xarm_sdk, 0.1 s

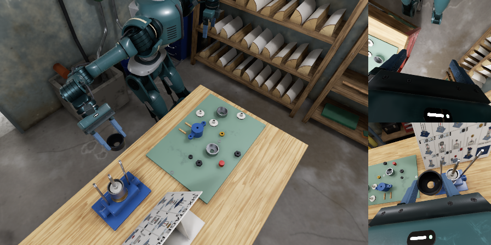R 223 -700 270, 72 -18 -67, -24 -97 0, 58. L 271 97 273, 0 0 -100, 0 100 0, 110. Base. Camera 599 -1000 937, -23 56 -79, 91 41 2
right.set_servo_cartesian([223.0, -699.8, 270.4, 180.0, -47.9, -14.1])
right.set_gripper_position(446)
left.set_servo_cartesian([271.4, 97.4, 272.9, -180.0, 0.0, -180.0])
left.set_gripper_position(850)
base.move(0.0, 0.0, 0.0)

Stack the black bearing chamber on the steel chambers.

right.set_servo_cartesian([201.0, -754.4, 275.3, 179.5, -47.9, -14.1])
right.set_gripper_position(370)
left.set_servo_cartesian([271.3, 97.6, 272.7, -180.0, 0.0, -180.0])
